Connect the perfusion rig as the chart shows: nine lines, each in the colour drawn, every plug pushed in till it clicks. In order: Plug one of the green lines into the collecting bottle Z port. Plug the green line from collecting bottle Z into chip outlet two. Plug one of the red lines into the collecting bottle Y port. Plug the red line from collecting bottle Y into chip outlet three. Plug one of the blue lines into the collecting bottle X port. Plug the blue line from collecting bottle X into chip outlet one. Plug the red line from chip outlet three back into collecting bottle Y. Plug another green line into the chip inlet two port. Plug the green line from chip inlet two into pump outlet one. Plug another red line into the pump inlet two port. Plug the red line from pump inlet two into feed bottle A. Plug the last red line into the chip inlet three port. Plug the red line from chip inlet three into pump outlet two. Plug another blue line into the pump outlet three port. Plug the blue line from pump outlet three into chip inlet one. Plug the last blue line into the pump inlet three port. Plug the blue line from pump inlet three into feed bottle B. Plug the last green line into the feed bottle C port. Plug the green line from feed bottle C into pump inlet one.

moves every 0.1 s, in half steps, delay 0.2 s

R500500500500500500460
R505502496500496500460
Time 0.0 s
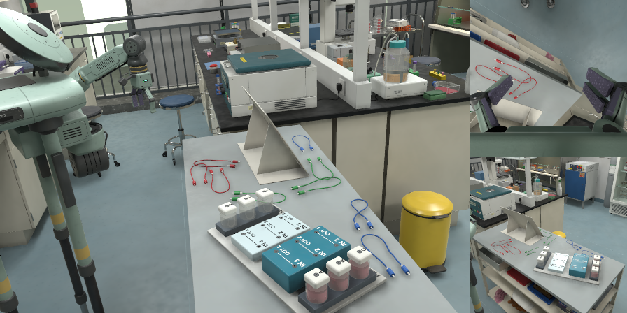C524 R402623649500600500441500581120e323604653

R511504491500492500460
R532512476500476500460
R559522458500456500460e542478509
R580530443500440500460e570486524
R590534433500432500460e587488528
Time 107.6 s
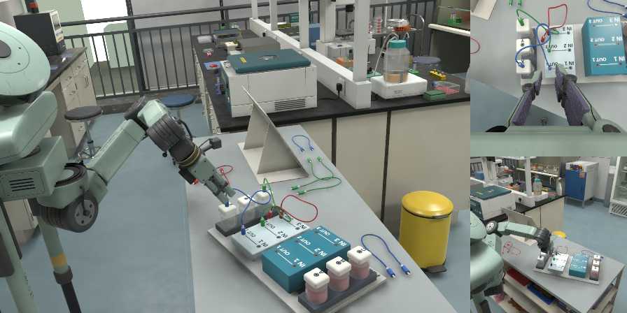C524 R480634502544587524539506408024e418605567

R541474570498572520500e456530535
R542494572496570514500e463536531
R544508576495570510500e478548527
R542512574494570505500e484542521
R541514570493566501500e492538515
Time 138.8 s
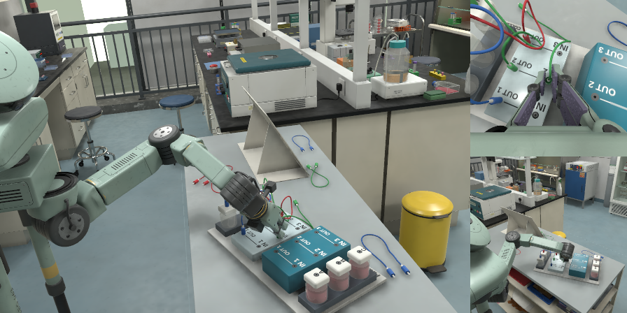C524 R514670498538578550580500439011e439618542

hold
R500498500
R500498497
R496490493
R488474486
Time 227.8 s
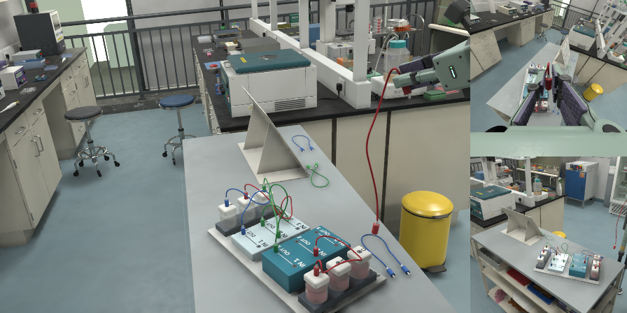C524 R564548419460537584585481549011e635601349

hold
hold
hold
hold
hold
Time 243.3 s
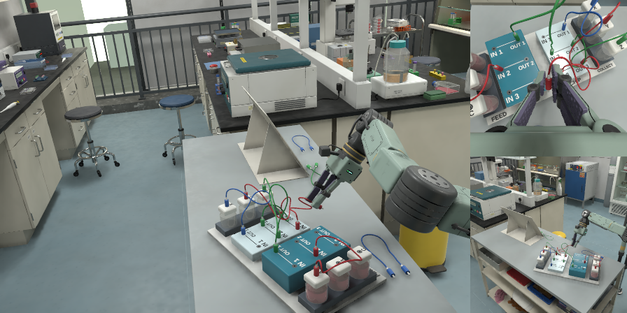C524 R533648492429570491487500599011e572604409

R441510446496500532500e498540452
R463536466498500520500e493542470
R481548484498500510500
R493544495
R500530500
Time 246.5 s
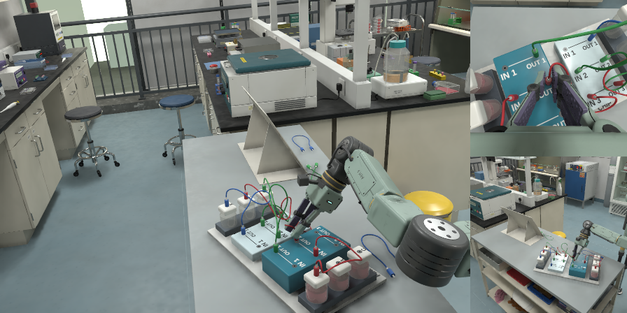C524 R525661482440579492487499599011e571618396

R504504502
R506510500
R506520500
R507526502
R507530502
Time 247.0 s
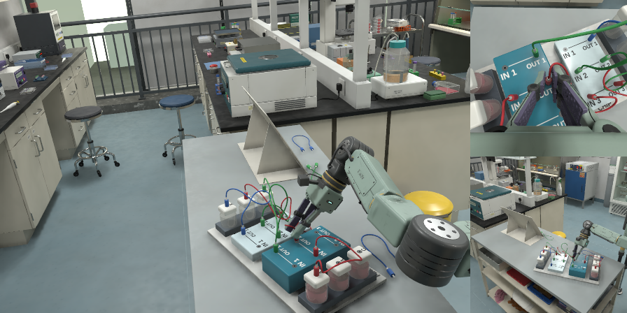C524 R525661482439579492487499599011e571618396

R506526500
hold
hold
R503512500
R503504500499500493513
R503502500
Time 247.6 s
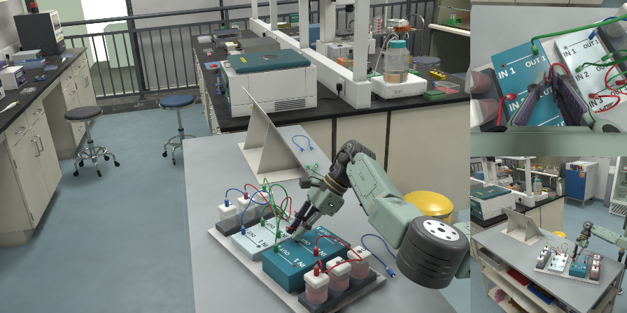C524 R525662482439579493487499599011e571618396

hold
R500498500
hold
R503496500
R508488501
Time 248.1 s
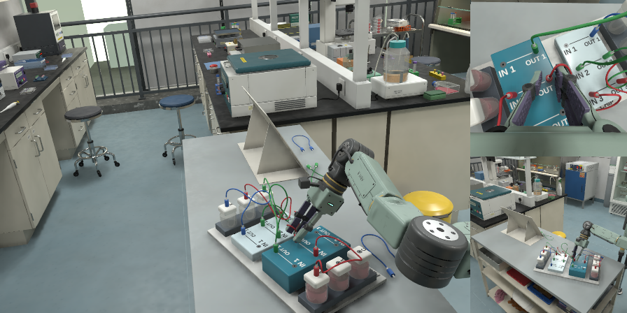C524 R526663482441580492487500599024e571618397

R521470503
R532450504
R545428506
R553410507500502500500
R561410506495506497500
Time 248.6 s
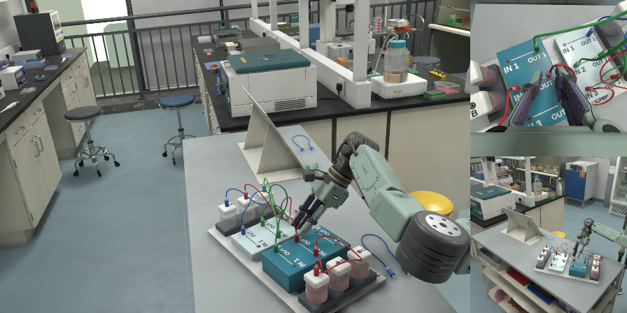C524 R532653482441580492487499599024e572613397

R562426499491512492500
R565464490483528483500
R568498479475544474500
R569522473470556468500e514500470
R569532473471562466500e514502467
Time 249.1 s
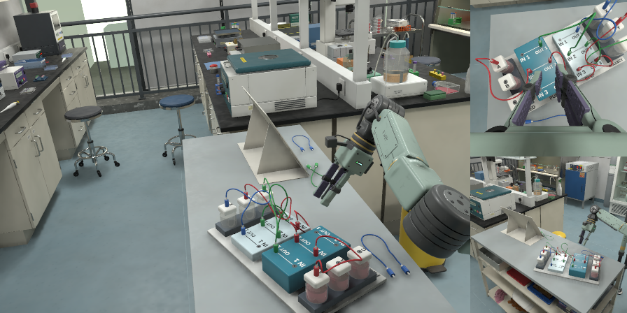C524 R550638481449586494508511599024e576605396

R570534472474564467500e507518468
R571534469477566467500e513512463
R569536470481568466500e511518464
R569536470484570466500e511522464
R562544474488570468500e508528467
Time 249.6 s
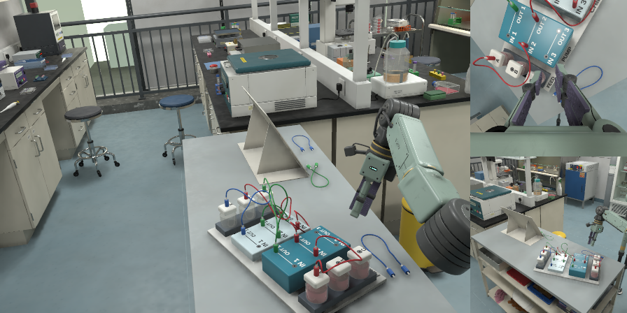C524 R568647473473596497566521572024e579608387

R556556476491570468500e513522466
R537578485497560471500e504540471
R520594493499548477500e489566481
R509592498501530486500e485570492
R503574500500514494500
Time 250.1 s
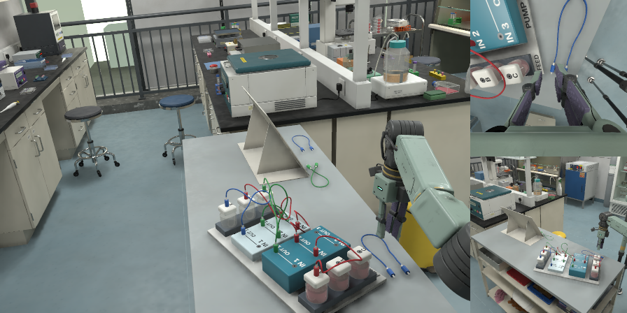C524 R580662468496600500596504527024e580618379

R500542500
R500520500
hold
R500502500
hold
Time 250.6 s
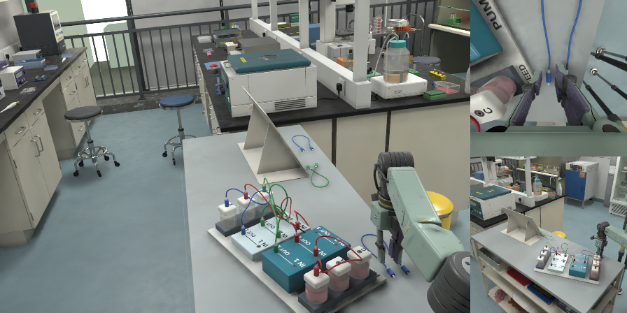C524 R580675468500600500599500517024e579625379

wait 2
R500508497
R502518496
R502526496
R500530497
R500526497502502499500
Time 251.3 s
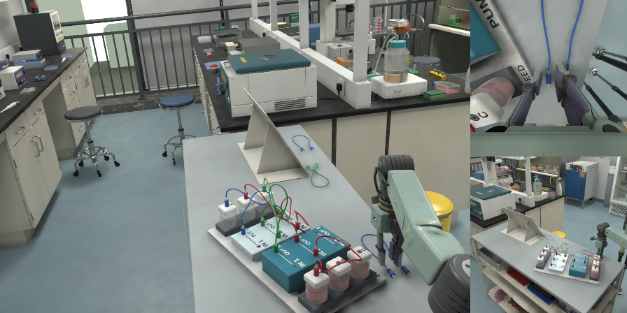C524 R581679468500600500599500517024e579627378

R500518500
R500508500500500500500
hold
hold
R500502500500500500485
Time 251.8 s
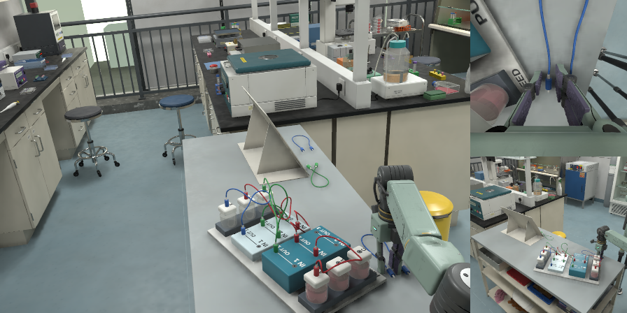C524 R581683467500600500599500516024e579629377

hold
hold
hold
R500500500
hold
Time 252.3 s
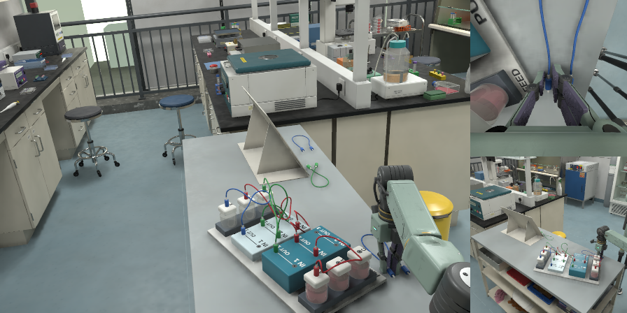C524 R581683467500600500599500516011e579629377

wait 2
R500492506
R500482516503498500500
R499460535504496502500
R497436555508494503500
R496420572511492504500
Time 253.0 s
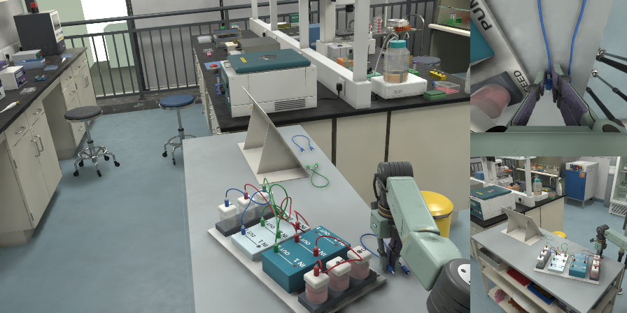C524 R580677473499600502598500518011e577627380

R494414579512490505500
R485418587519490507500
R477426593526490509500
R468436595532490510500e485492541
R458442596536492511500e486502536
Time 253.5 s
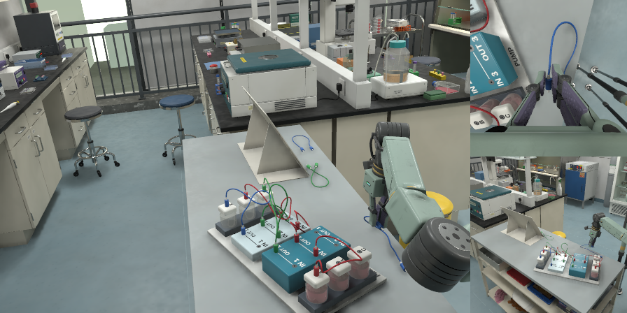C524 R576656495492598519596503527011e572616395

R448450584541492515500e491518511
R439462557546492516500
R422480514553492516500
R406496475560492518500
R399510447559494520500
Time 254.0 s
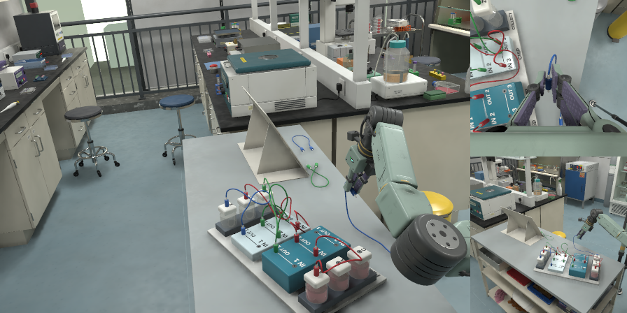C524 R560646509478581555593502535011e571623394

R406520439551496520500
R420532440539498514500
R437540448526498509500
R462540464515498505500
R484536485
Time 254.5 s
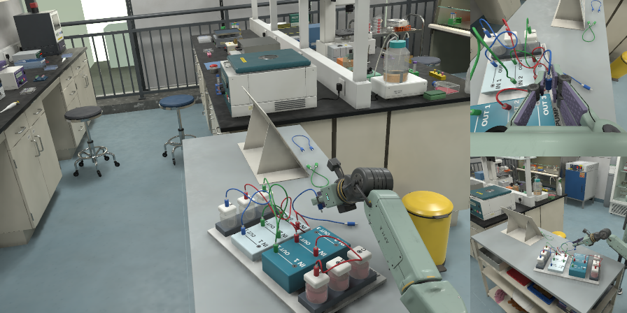C524 R540652496468554578592500538011e585657370

R496526495
R499514498
hold
hold
hold
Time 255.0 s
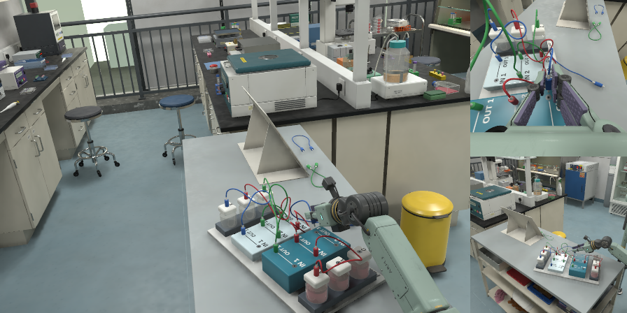C524 R538657494467552579592500539011e588663369

hold
hold
R503512497503502503500
R505522493505502503500
R502520493
R500512497503500500500
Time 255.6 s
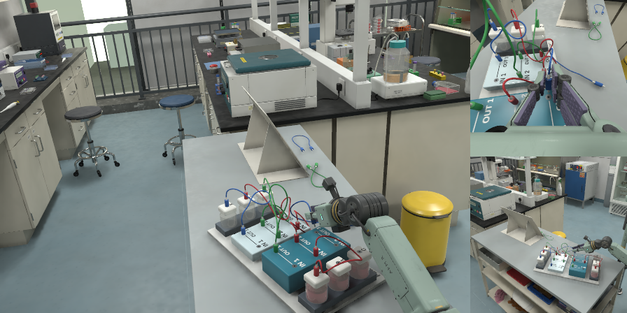C524 R538659493467550580593500538011e591666368

R502510499
R502512496
R503510492
R504506489496500498500
R505502488490500495500
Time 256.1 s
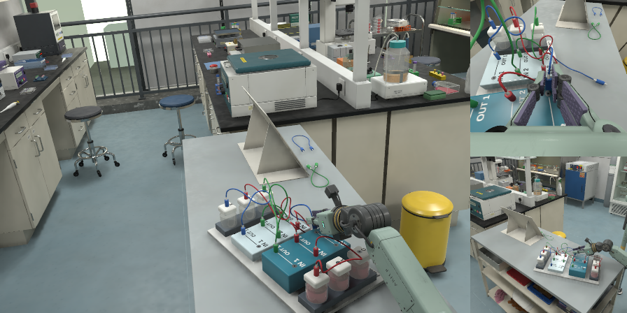C524 R539661492467548581593500538011e593669367

R505502488482500491500
R503504492470500486500
R502504493459500483500
R500502497452500481500
R500502503455498481500
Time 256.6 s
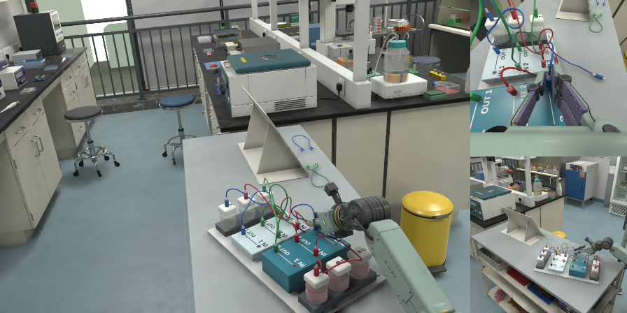C524 R540661490470561573593500538012e586655369

R500502503471498488500
R502502499489500496500
hold
hold
hold
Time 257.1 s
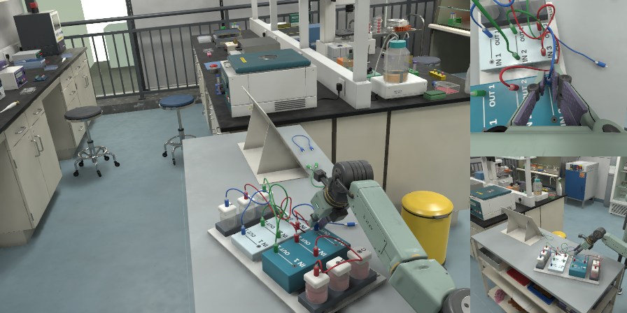C524 R539661491477580555593500538011e579641375

hold
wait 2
R502502499499500498494
R502502499499500498494
R502502499499500498494
hold
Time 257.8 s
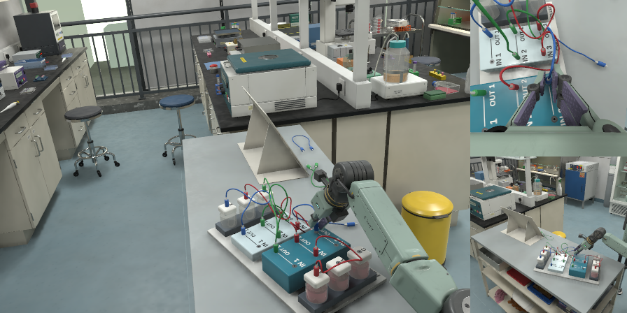C524 R539661491477580555593500538011e579641375

hold
R502508499
R502516499
R503524497
R503530497
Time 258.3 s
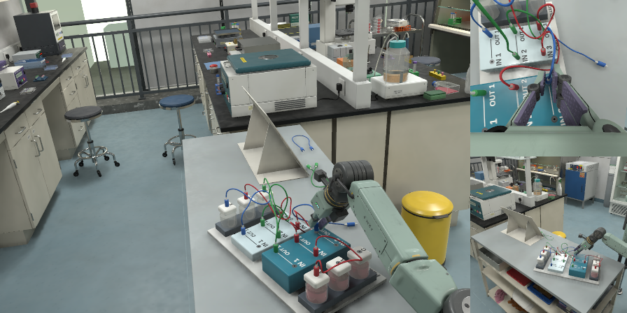C524 R539661491477580555593500538011e580641375

R502530499
R502522499
hold
hold
hold
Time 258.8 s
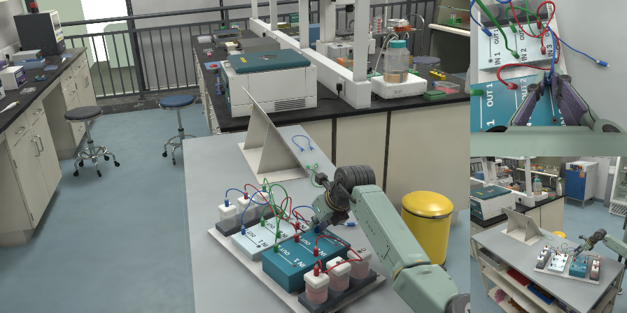C524 R540663490476579556592501538011e580643374

R502512499
R502504499496500498513
R503502500496500498500
hold
R500498500
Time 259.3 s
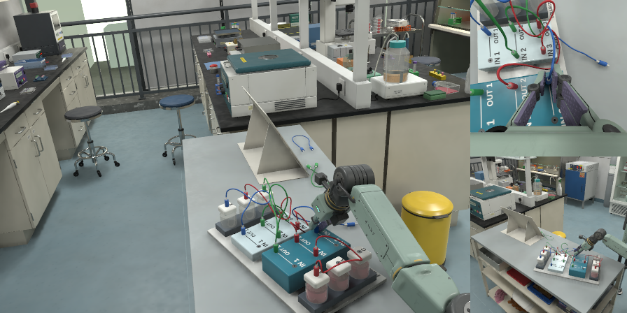C524 R540663490477580555592500538013e580642375

hold
hold
hold
R502496499
R502490493
R507470481e507494489
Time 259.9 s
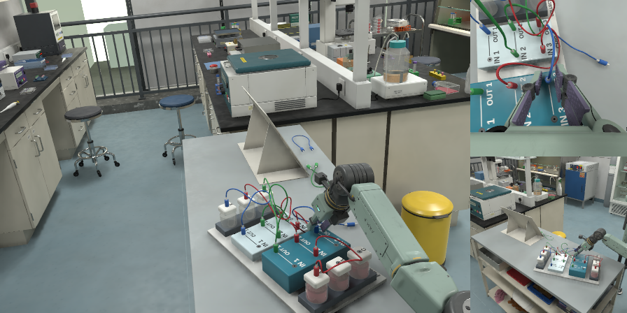C524 R540663490477581555593500538024e580641375

R513452476
R520436480498494494500
R526434494495486488500
R536456527491472477500
R546482560485456463500
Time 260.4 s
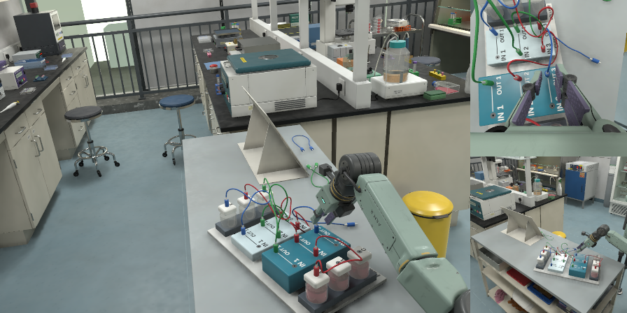C524 R543651486478582553591498541024e581634374

R551502585479444460500
R556508594478438461500
R558510595475434464500
R554512591476434468500e468462648
R549524582475436474500e475490640
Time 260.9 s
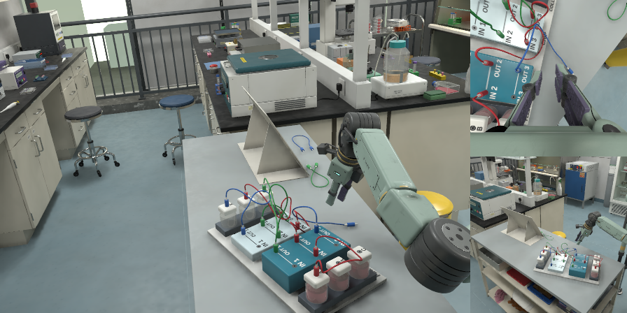C524 R558649507489596527554484582024e572610402

R541546567473440478500
R524574537477450485500
R511598517484462490500
R501594504490478495500
R500576500496490498500
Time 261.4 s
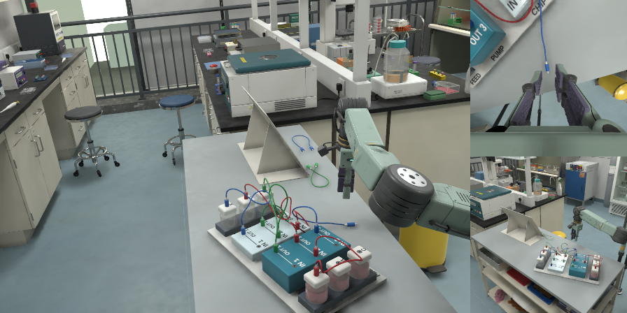C524 R567664521499600502506498600024e567610430

R502544499
R502522499
R500506500
hold
hold
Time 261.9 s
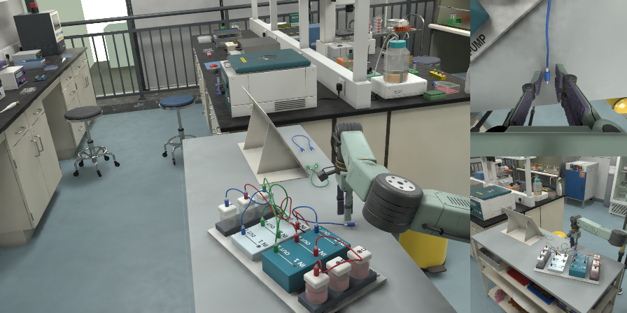C524 R567675521500600500502500600024e566614431

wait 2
R499510498502498499500
R499520496
R499528496
R499532496500498500500
R500528497
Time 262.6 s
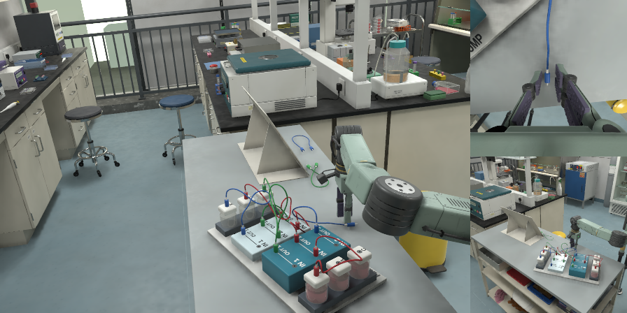C524 R566679520500600500501500600024e565616430

R500518500
hold
hold
R500502500500500500485
hold
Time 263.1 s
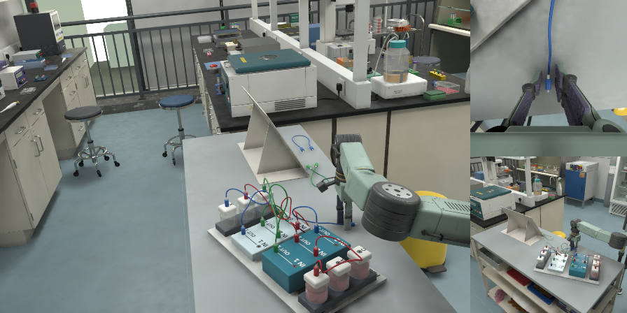C524 R567683520500600500500500600024e565618430

hold
hold
hold
hold
hold
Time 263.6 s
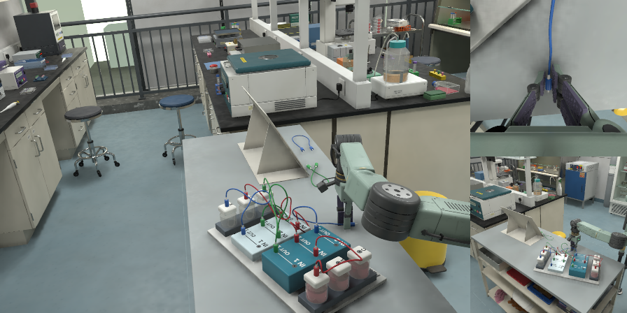C524 R567683520500600500500500600011e565618430

hold
R499490498500504500500
R497474497501510502500
R495440497503522500500
R493406495503534500500e508472488
R492386494503540500500e509470492
R489376491504546502500
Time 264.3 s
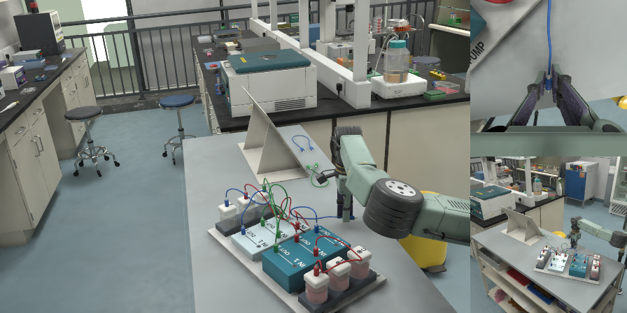C524 R565671519500600502515498599011e566614428

R481378487507548502500
R470384481513548502500
R449398465522548505500
R429412450531550508500
R417424442536550511500
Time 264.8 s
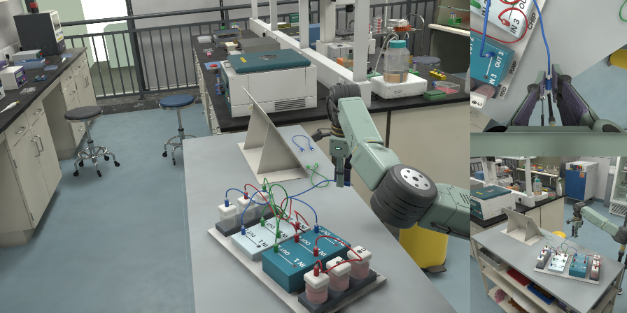C524 R558640515500599513556489582011e569607421

R411428442540548516500
R407430440541548520500
R404434437541548523500
R400450441539546524500
R395470448539546524500
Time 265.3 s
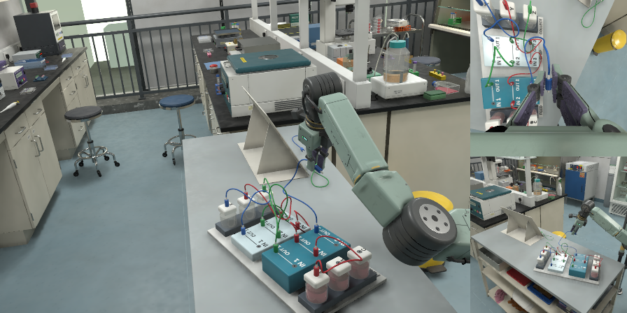C524 R532618497500586551590478538011e569617403

R387494454540546526500
R383512458540544526500
R392532466538538526500
R408548476535530523500
R437570491527518514500
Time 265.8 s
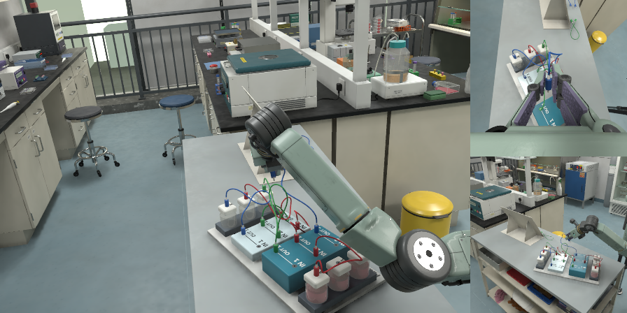C524 R506619486507566575600493497011e566630404

R460584502521508506500
R484566509514502501500
R494536505
R500512503
R501504502500500500500
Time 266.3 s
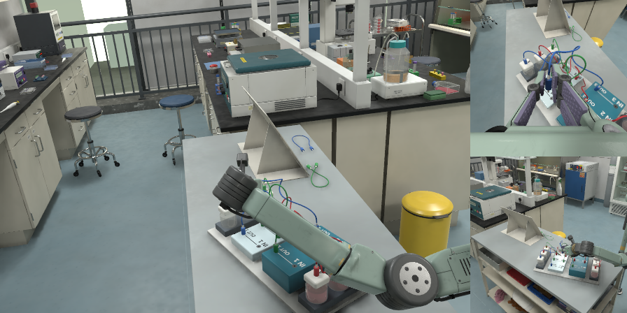C524 R496635485511552585599500487011e565643405

R500502500
hold
hold
Re502488490
Re505470478
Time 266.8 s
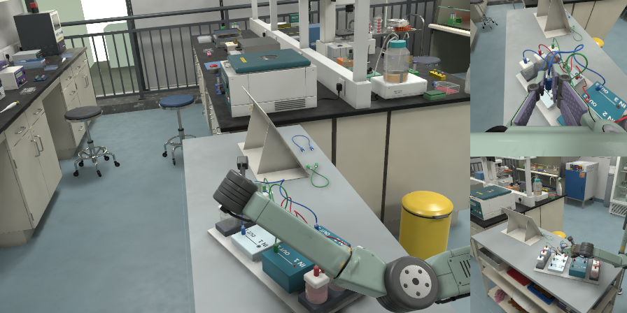C524 R496635486511552585599500487011e565644405

Re509460471
Re509456474
Re509450477
Re510446481
Re511450485
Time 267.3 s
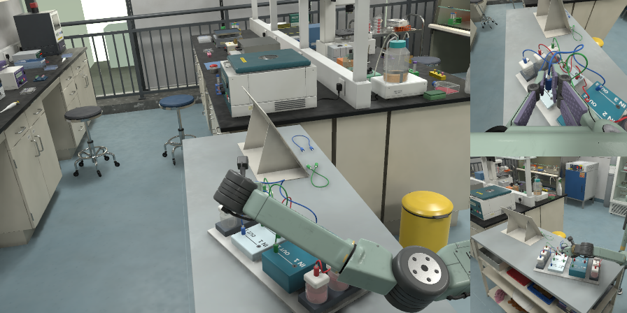C524 R496635486511552585599500487011e567633399

Re511452491
Re512448495
Re511446501
Re511450504
Re511452507
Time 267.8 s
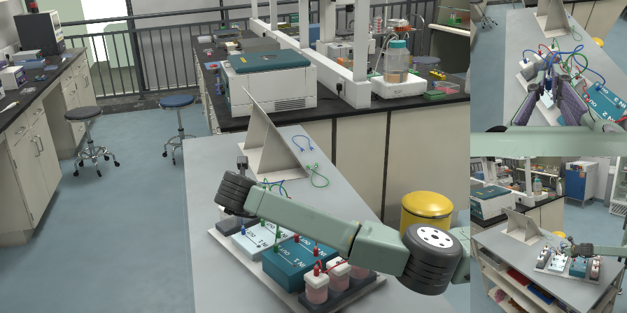C524 R496635486511552585599500487011e570619397

Re510450512
Re511452517
hold
hold
R500500500
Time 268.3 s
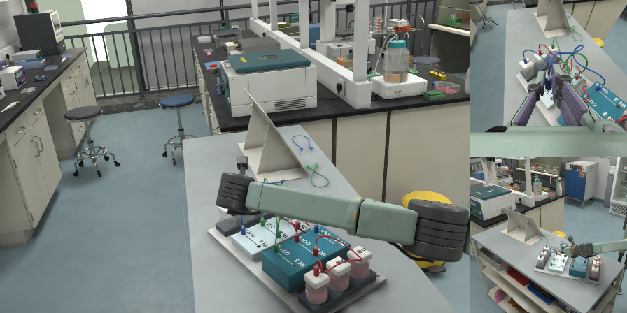C524 R496635486511552585599500487011e573608400

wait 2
R501508504
R505524509
R511556519e498512488
R515584530e497522487
R516600531e492534488
